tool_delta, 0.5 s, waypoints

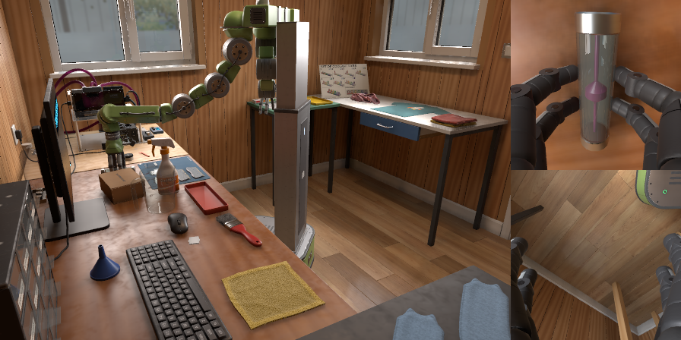R 64 482 2332, 0 100 0, -34 0 -94, 126, tips 18 -74 147, 18 74 147, -18 74 147, -18 -74 147. L -614 576 1534, 1 100 0, 19 0 -98, 30, tips 18 23 146, 18 -23 146, -18 -23 146, -18 23 146. Base. Camera 597, -1 35 94, 100 2 0

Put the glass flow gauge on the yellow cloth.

R500500500500500500500 L501500450500500509485t500488497i500517494m500518494r500482494 B500500500
